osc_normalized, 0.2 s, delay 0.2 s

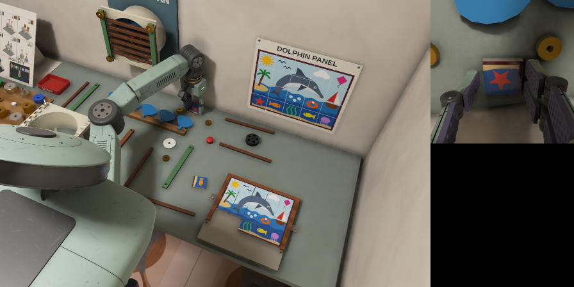R 872 50 28, 6 -1 -100, 16 99 0, 51. Base. Camera -91 -403 1040, 61 23 -76, 39 -92 4

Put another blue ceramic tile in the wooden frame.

[0.000, 0.000, 0.000, 0.000, 0.000, 0.000, 0.15, 0.000, 0.000, 0.000]
